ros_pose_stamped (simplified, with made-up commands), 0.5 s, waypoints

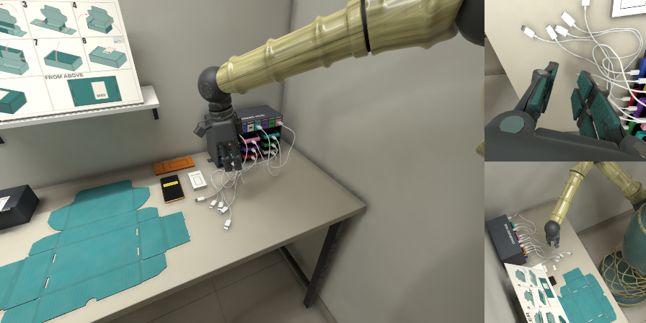R 680 51 164, 1 -16 -99, 100 5 0, 32. Base. Camera 139 3 532, 83 3 -56, 3 -100 0
pose: {position: {x: 0.6801, y: 0.0506, z: 0.1645}, orientation: {x: 0.686, y: 0.723, z: -0.056, w: 0.059}}
gripper: {position: 0.0320}
base: {forward: 0.0000, left: 0.0000, turn_left: 0.000}

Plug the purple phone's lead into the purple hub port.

pose: {position: {x: 0.6210, y: 0.0534, z: 0.1350}, orientation: {x: 0.380, y: 0.921, z: -0.032, w: 0.075}}
